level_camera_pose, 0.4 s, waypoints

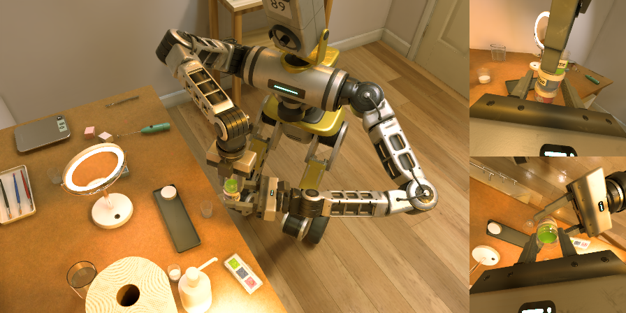R -8 797 618, 0 100 0, 91 0 -41, 39. L -10 841 619, -99 -1 14, 14 0 99, 56. Base. Camera 1706, 0 75 67, 100 0 0
R498699405500600500591500459039 L498710405401499514514500599056 B500500500

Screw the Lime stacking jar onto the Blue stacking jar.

R498707405500600500599500486000
